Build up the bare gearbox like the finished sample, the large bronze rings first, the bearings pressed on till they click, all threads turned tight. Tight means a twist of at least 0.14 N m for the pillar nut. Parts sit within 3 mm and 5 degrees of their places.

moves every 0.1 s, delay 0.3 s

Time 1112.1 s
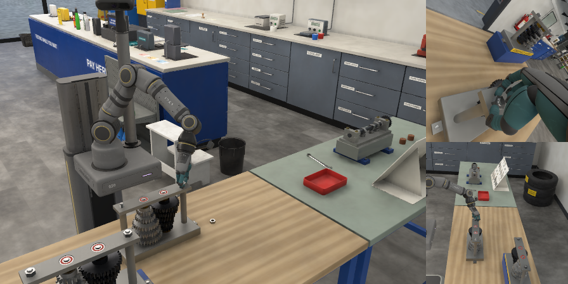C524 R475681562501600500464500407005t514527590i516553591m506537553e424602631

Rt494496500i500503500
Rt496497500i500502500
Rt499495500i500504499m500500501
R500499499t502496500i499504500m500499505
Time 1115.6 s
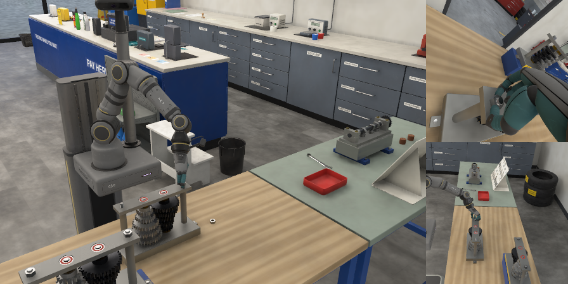C524 R474681562500600500491500400006t510526590i516553592m505536556e418599631

R496501501501523500500
R496501501500518500500
R495501501500512501500
Rt507516492i502484491
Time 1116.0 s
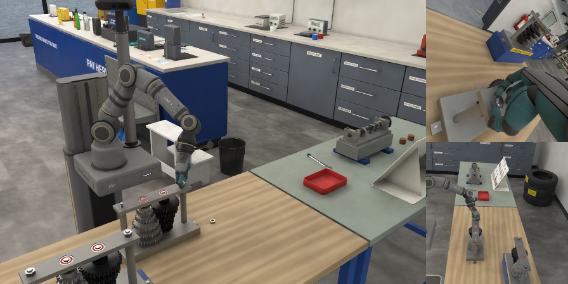C524 R474681562500600500462500408006t508525590i516553592m505536554e424602631

Rt501506498i500494498
R494500502t495499500i500501500
R494499503500501500500t494497500i500503500
R495498503t494497500i500504500
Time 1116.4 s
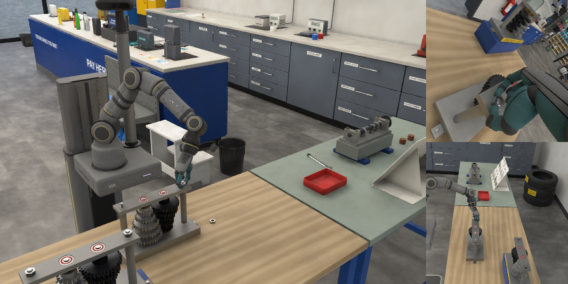C524 R475681561500600500448500415006t514526591i516552592m505537554e428605630

Rt496497499i500503500
Rt498494501i500505500m500500501
Rt502496500i499505500m500499505
Rt504498500i499503500m500499506
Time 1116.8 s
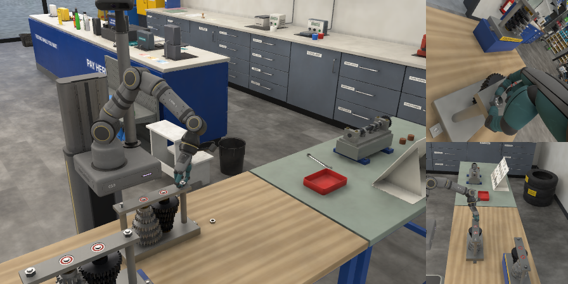C524 R473681562500600500447500415010t510523591i516555592m505537554e428605631

Rm500499506
R499499499t503499500i499501500m500500504
R499497499t502499500m500500503
R499495499
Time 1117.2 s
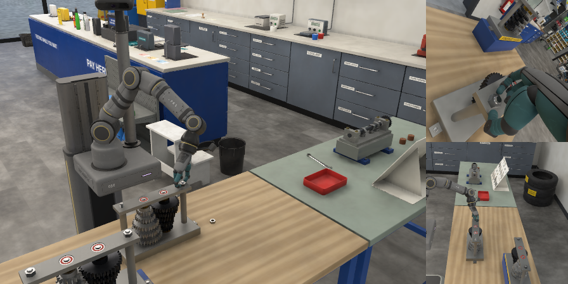C524 R473681562500600500447500415017t510519591i515560592m505536557e427605631

R500492499
R502491498
R509491494500498500500
R518493490500497500500i499499500
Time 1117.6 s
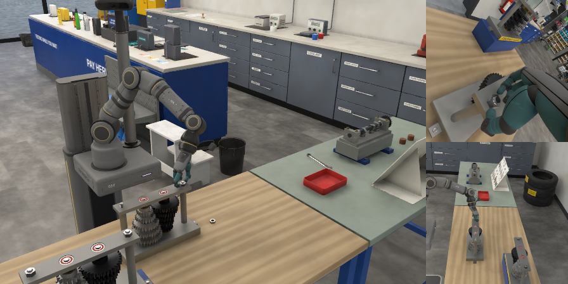C524 R473680562500600500447500415018t513518591i514561592m505536562e427604631

R530499486500494500500
R536508485500491500500i500499500
R536521492500487500500
R531531500500484499500
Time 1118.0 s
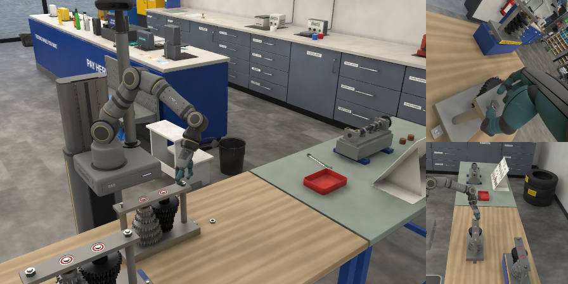C524 R476677561500600500448500414018t514518591i514561592m505536562e428605630

R524540511500480499500
R519545517500478499500
R516547522500477499500
R515547522500478500500
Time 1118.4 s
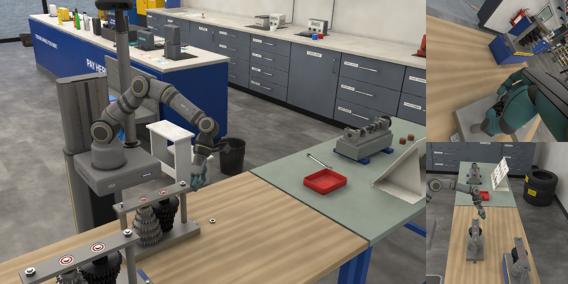C524 R489683558499600500461500408017t514518591i514560592m505536562e436612627

R513544522500479500500
R512540519500481500500
R508530514501485499500
R505521509501490499500
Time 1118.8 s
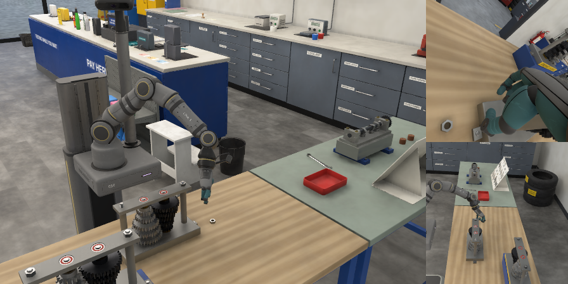C524 R496700565500600500487500401017t514518591i514560592m505536562e439615629

R503510505
R501504502500498500500
hold
hold
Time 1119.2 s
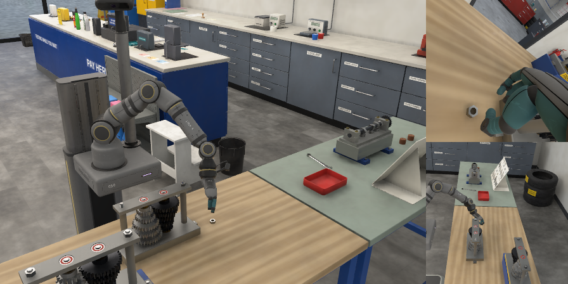C524 R499712571500600500507500400017t514518591i514560592m505536562e442618631

R499503499
R499508499500499499500
R499515500
R499521500500498500500
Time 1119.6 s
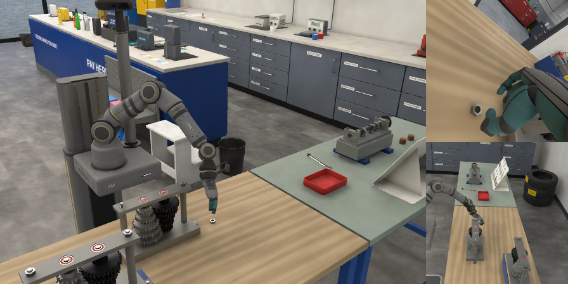C524 R500713571500600500509500400017t514518591i514560592m505536562e442619631

R499524500500498500500
R499524499
R499521499
R499517499
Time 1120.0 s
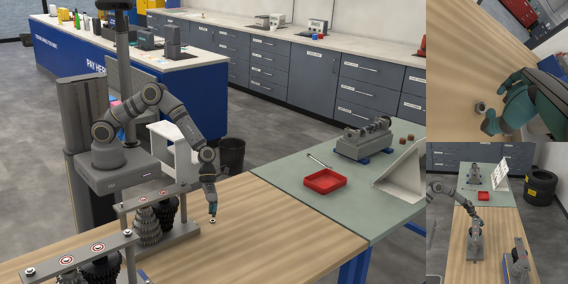C524 R500718571500600500510500401017t514518591i514560592m505536562e444621632

R500511500
R500507500
hold
hold
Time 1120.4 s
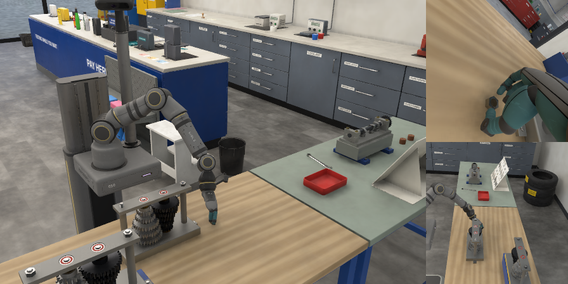C524 R500726571500600500512500401017t514518591i514560592m505536562e447626632

Ri500501500
Rt501505500i501495500
hold
hold
Rt500503500i500495501
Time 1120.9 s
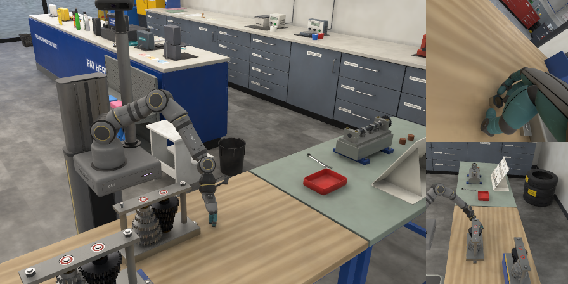C524 R500727571500600500512500401017t514518591i514560591m505536562e448627632

Ri500495501
Rt500502500
Rt500498499i500499499
Rt500501498i500498498
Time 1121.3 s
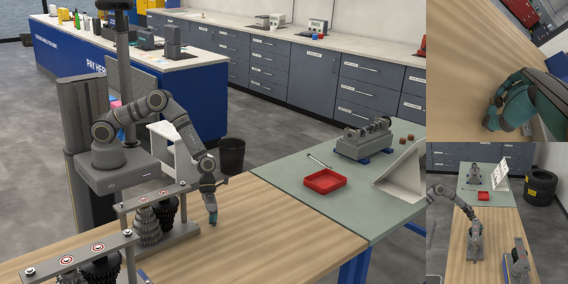C524 R500727571500600500512500401009t514523591i515554592m505536562e448627632

Rt501504498i501496498m500500498
Rt501506498i501495498m500500497
R499498499
R499497499t500506498i501494498m500500497
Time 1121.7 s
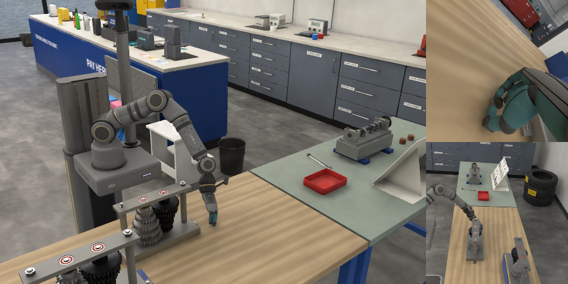C524 R500728572500600500512500401009t514523590i515552591m505536562e448627632

R499490498500499500500m500500497
R498481497500498500500
R496469494500495500500i501493497m500500497
R494458490500493500500
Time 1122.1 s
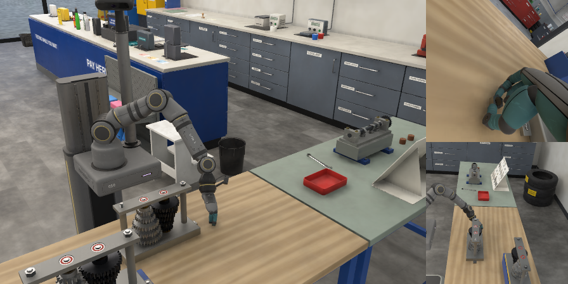C524 R500727571500600500512500401007t515524590i515552591m505536558e448627632

R493449487500490500500
R492442485500489500500m500501498
R491439484500488500500
R491438483500487500500
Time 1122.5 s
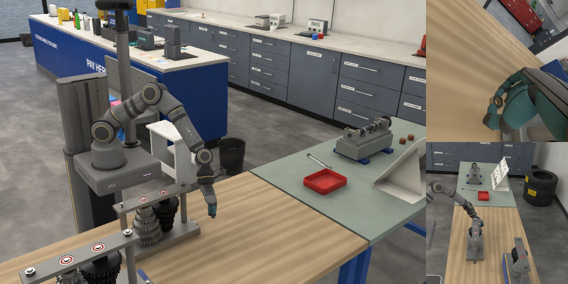C524 R498715569500600500518500402007t515524590i515552592m505536555e443620631

R491438483500487500500
R491438483501487500500
R492438484501487500500
R492438483500487500500
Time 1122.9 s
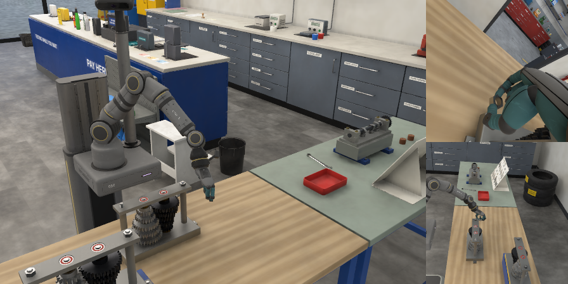C524 R496694564500600500533499406007t515524590i515552592m505537554e431608627

R492438484500486500500
R491438483500487500500
R491438483500487500500
R491438483500487500500
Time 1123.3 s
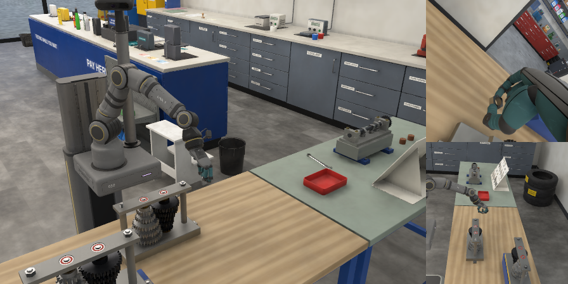C524 R493671558501600500548499412007t515524590i515552592m505537554e418600623

R491439484500486500500
R490442484500486500500
R488452485500485500500
R485466486500484500500
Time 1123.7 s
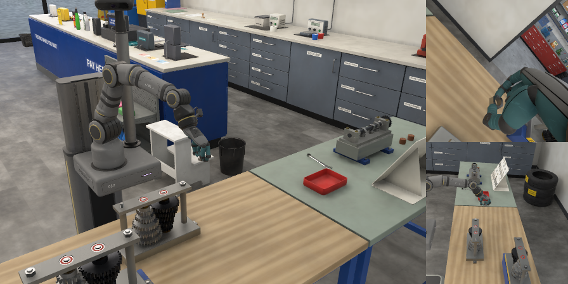C524 R490649552501600500562499421007t515524590i515552592m505537554e411598621

R480485487500482500500
R476502488501480500500
R473513490501479500500
R472518490500478500500
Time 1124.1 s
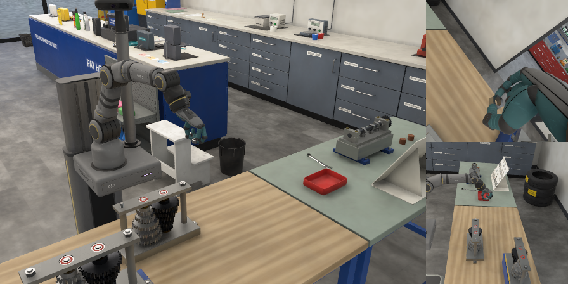C524 R485633547501600499576499434007t515524590i515552592m505537554e409598618

R471520491500478500500
R471521491500478500500
R471521490500478500500
R471521490500478500500
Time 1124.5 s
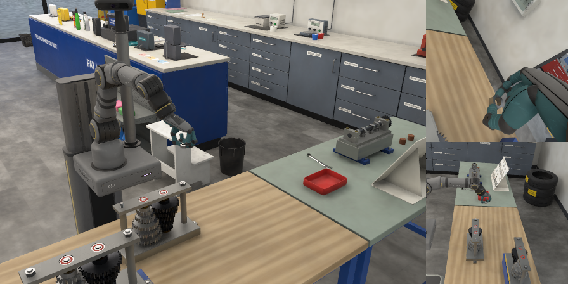C524 R476637543500600500590500456007t515524590i515552592m505537554e405598615

R471521490500478500500
R471521491500477500500
R471521491500477500500
R472520491500478500500
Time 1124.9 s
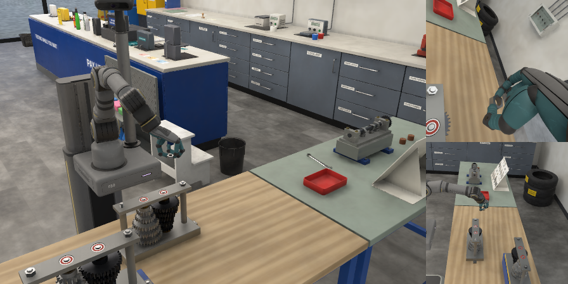C524 R465645540501600500598499483007t515524590i515552592m505537554e402599611

R472520491500478500500
R471521491500478500500
R471521490500478500500
R471521490500478501500
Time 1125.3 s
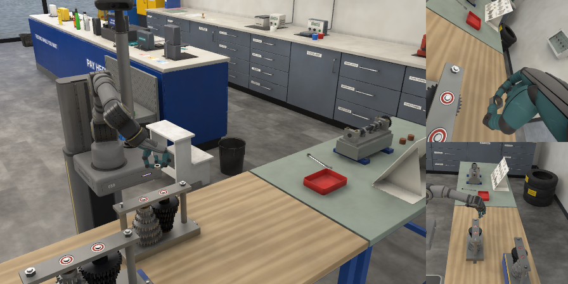C524 R455652537501600500599499511007t515524590i515552592m505537554e400602604

R472521491500478501500
R472521491500478500500
R472521491500478500500
R471520491500478500500
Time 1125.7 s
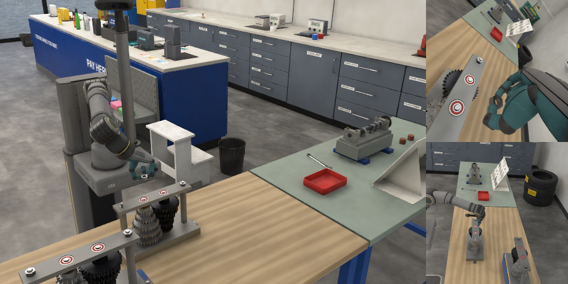C524 R445660534501600500593499538007t515524590i515552592m505537554e399607596

R472520492500479501500
R475518492500481500500
R480515494500484500500
R485511495500488500500
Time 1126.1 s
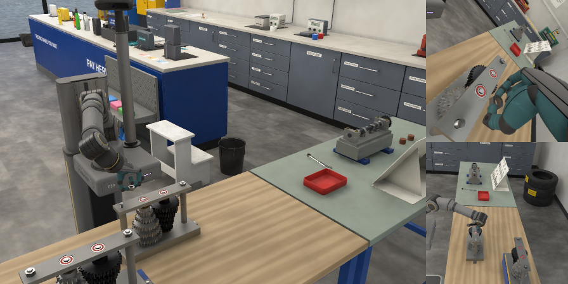C524 R435668530501600500579499562007t515524590i515552592m505537554e397614588

R491506497500493501500
R496503499
hold
hold
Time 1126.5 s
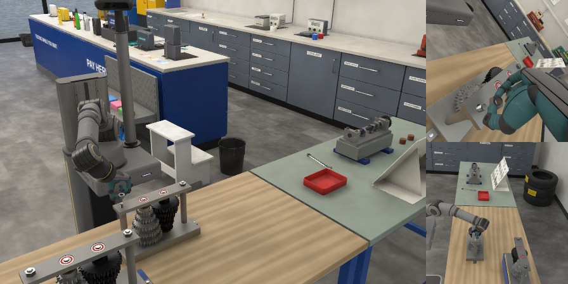C524 R428673528501600500566499576007t515524590i515552592m505537554e396621583

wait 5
R500501500
R499503500
R499505500
R498507500
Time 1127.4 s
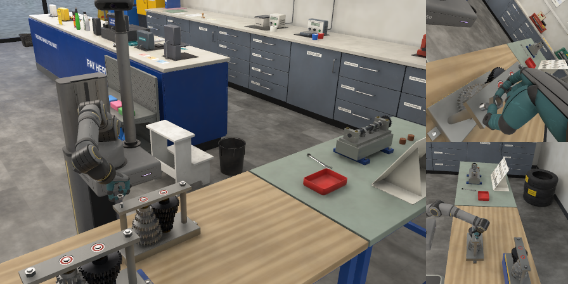C524 R427673528500600500565500576007t515524590i515552592m505537554e397622582

R499507500
R500507500t500504498i501493496m500501499
R502506500
R503505501
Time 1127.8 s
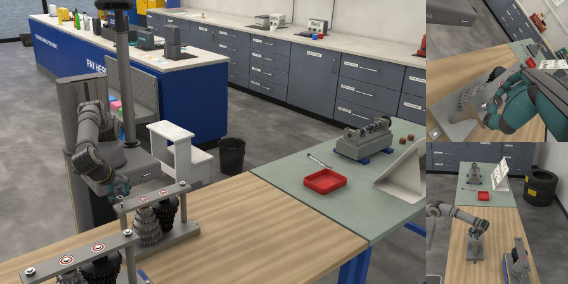C524 R427675528500600500565500576007t515524590i515552592m505537554e396622582

R503505501
R502505501
R501505500
R500505500
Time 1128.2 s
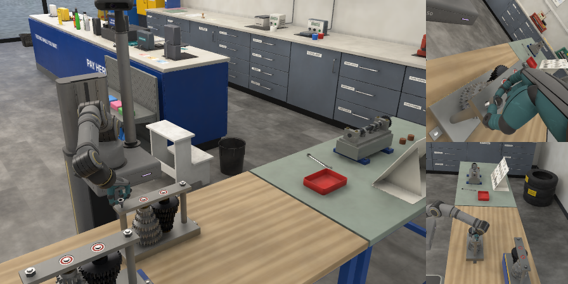C524 R427678528500600500565500576008t515524590i515552592m505538553e396623582

R500504500
hold
hold
R500501500500512500500
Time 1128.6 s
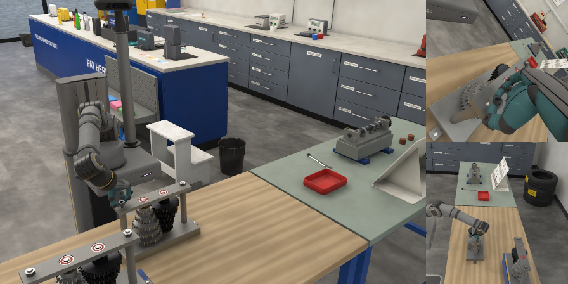C524 R428679528500600500565500576008t515524591i515552591m505538553e397623582

R500502500500525500500
R500501499500542500500
R500501499500554500500
R500500499500561500500
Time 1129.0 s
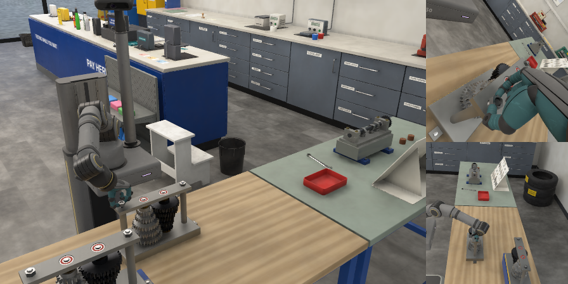C524 R428680528500600500567500574008t515524591i515551591m505538553e396622582

R499501499500563500500
R499501499501563500500
R498501499501563500500
R498501500500563500500
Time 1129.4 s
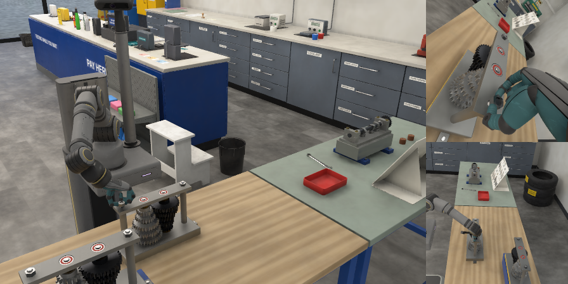C524 R428680528500600500597500523008t515524590i515551591m505538553e392610592

R497501500500562500500
R497501501500555500500
R497501501500546500500
R498501500500540500500
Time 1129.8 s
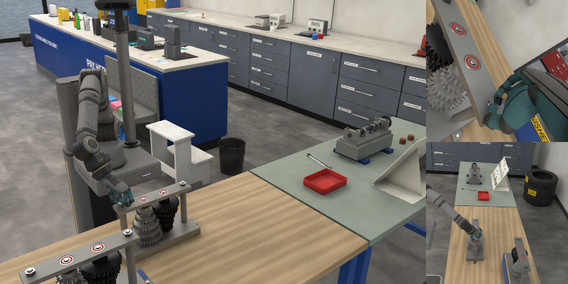C524 R428680528500600500585500448008t515525590i515552591m505538553e393599608

R498500501500538500500
R498500501500538500500
R498500501500539501500
R497501501500543501500
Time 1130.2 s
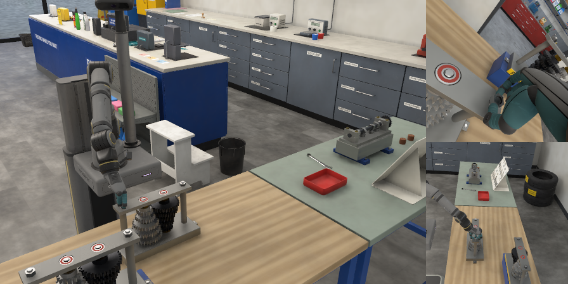C524 R427680528500600501539501408007t515526589i515552591m505538553e397596617

R497500501499551502500
R497500501499558502500
R498499501499563502500
R498499501500564501500
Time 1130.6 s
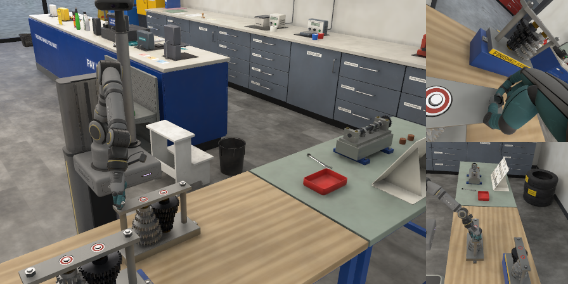C524 R427680528502600501492501400007t515526589i515552591m505538553e406597620

R499499502500564501500
R499500502500563501500
R499500502500563501500
R500500502501558500500
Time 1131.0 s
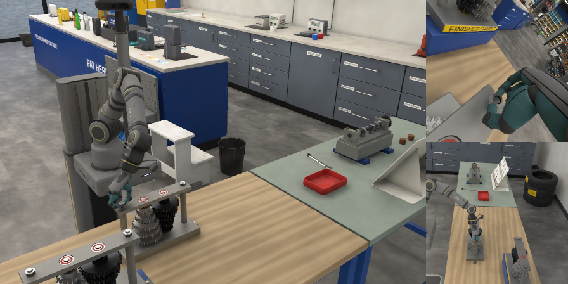C524 R427680528501600500426501433007t515525590i515551591m505538553e423604618

R500500502501549500500
R499500502501535500500t499502499i501496498
R499499501501519500500t500501500i500499500
R499498501t500499500i500501500
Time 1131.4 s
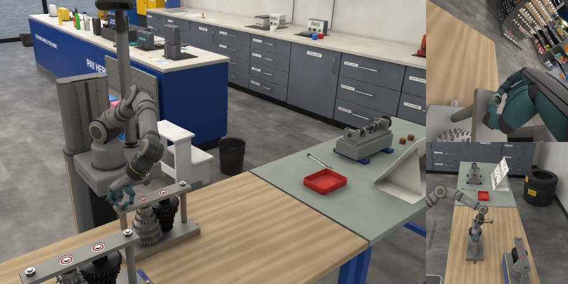C524 R427680528501600499400501504007t515525590i515551591m505538553e432619605

R499497501t500498500i500502500
R498498501500494500500t500497500i500502500
R498498500500483500500i499503500
R499499499500468500500t499495500i499506500m500499503
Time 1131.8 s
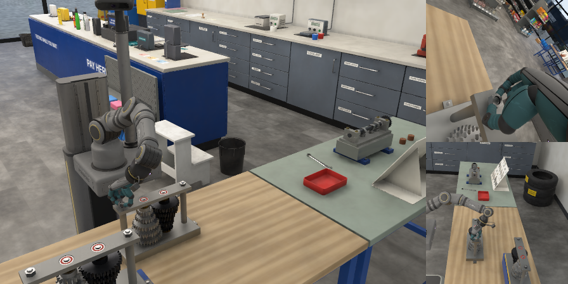C524 R427680529500600500406500535009t516524591i515552591m505538553e431626597

R499498499500454500500t498496500m500500505
R499499499499444500500t498497499m500500505
R499499499499439500500t499501499m500500505
R500500499500437500500t500502500m500499504
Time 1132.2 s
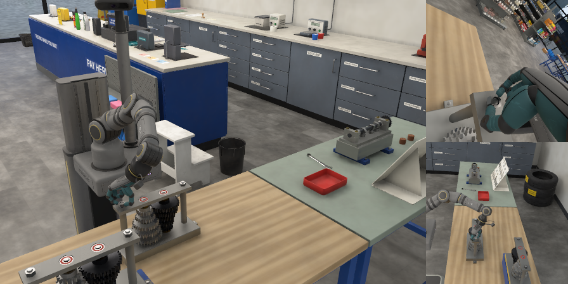C524 R427680529500600500402500517014t516520591i514555591m505538553e432622602

R500500499500437500500m500499504
R500500499500437500500
R501500499499437499500
R501500499500441499500m500500501
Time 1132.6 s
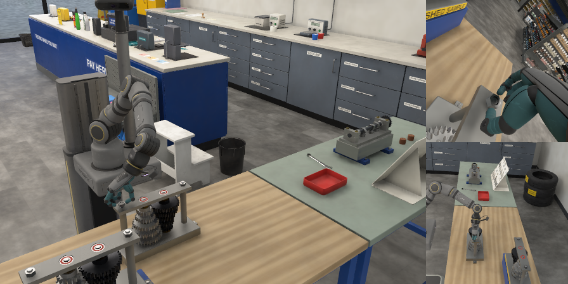C524 R426680528500600500414500448017t514518590i514559591m505537559e427608616

R501499499499449499500
R500498498499456499500
R500498498499460499500
R500498498499462499500
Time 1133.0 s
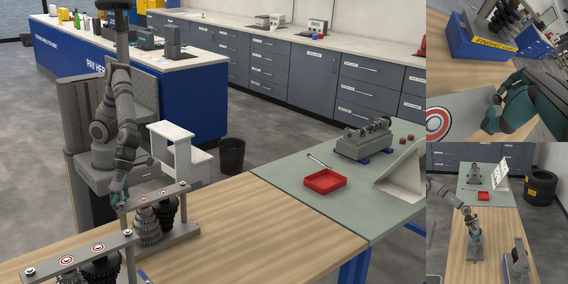C524 R427680528500600501475501403016t514519591i514559591m505537562e410598621

R500499498500462499500
R501498498500460499500
R502498498500452499500
R502498498500445498500
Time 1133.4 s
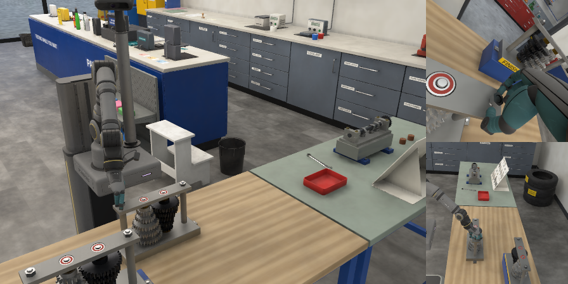C524 R427680528500600501527501404016t514519591i514559591m505537562e399596619

R502498498500439498500
R502498499500438498500
R502499500500437498500
R501500500501437498500
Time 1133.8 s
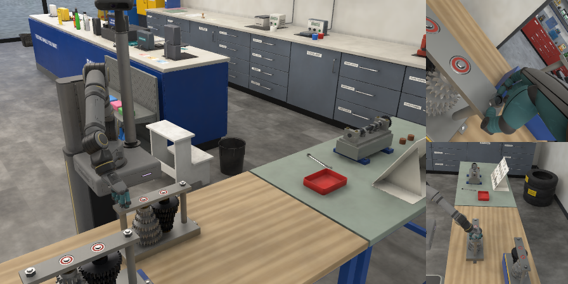C524 R427680528498600500575501433016t514519591i514559591m505537562e394598612

R500500500501437499500
R499500500501440499500
R500500501500448500500
R500500501500460500500
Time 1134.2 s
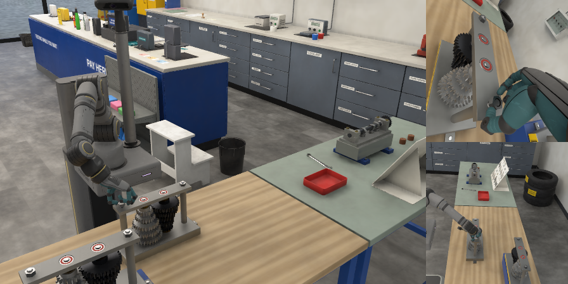C524 R428680528500600499600500505016t514519591i514559591m505537562e392606597

R500500501500476500500
R500500500501489500500
hold
hold
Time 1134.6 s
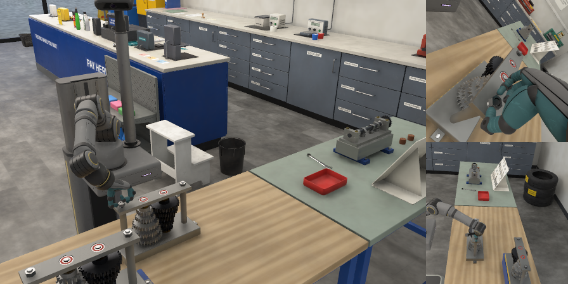C524 R428680528500600499575500566016t514519591i514559591m505537562e394619584

hold
R499501500500503500500t500503500i500498501
R498502500500505500500t500505500i500496501
R498502500i500495500
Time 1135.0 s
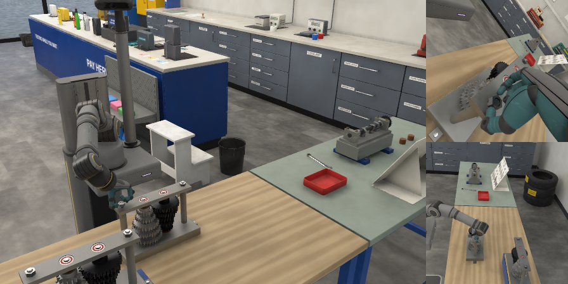C524 R428680528500600500568500573016t514519591i514559591m505537562e395622582

Ri501495500
Ri501494500
R500500500500502500500t500497500i501495500
R500500500500512500500t500498499i500499499e500490508
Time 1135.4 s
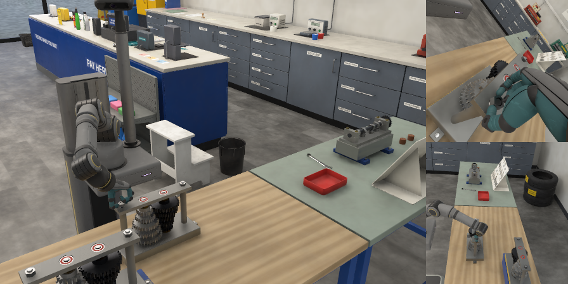C524 R427680528500600500571500570011t514523591i514556592m505537562e394621583

R500500500500525500500t500502499i500498498m500500499
R500500499500541500500t501505498i501496497m500500497
R499499499500552500500t501506498i501495497
R499499500500559500500t501506498i501494498m500500497
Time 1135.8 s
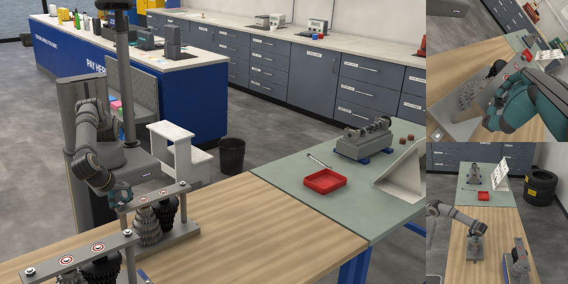C524 R427681528500600500574500567010t514522591i515552592m505537562e394620583

R499499500500561500500m500500497
R499499500500562500500
R499499500500561500500m500500497
R499500501500560500500
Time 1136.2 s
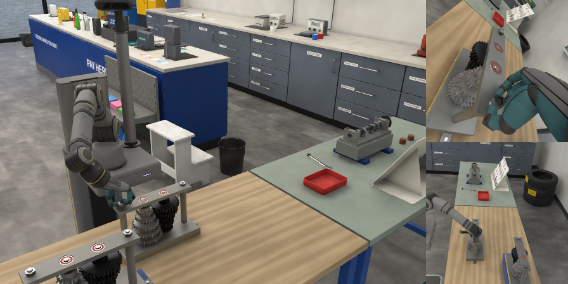C524 R427681528500600500599500515007t514524590i515552591m505537559e392608594

R498500501500559501500
R498500501500552501500m500500498
R498500501500545500500
R499500501499539500500t501503499m500500498
